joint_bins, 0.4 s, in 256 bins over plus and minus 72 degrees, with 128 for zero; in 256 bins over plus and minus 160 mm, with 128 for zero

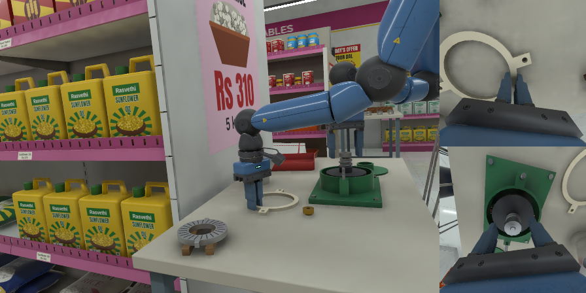R joints -44 -7 113 0 -106 112, 304 -3 958, 0 0 -100, 93 38 0, 66. L joints -4 17 66 0 -82 -25, 527 186 854, 0 0 -100, 48 87 0, 12. Torso joints 830. Base. Camera 246 954 1140, 43 -89 -14, -90 -42 -9

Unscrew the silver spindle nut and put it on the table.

128 128 128 128 128 128 71 128 128 127 128 129 128 0 128 128 128 128
